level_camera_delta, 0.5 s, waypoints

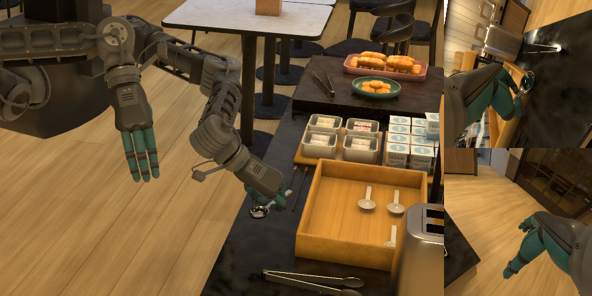R -122 582 1167, 17 99 4, 18 1 -98, 96, tips 15 -12 123, 21 106 124, 4 106 125, -13 107 122. L 129 811 1388, 32 87 37, -81 5 58, 4, tips 17 -31 106, 19 -54 108, 6 -45 64, -10 -42 58. Base. Camera 903, 1 43 90, 100 -2 0

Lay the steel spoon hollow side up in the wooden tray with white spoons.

R500500500 L516496505500506500497t500499499i501504498m500500500r500501501 B500500500
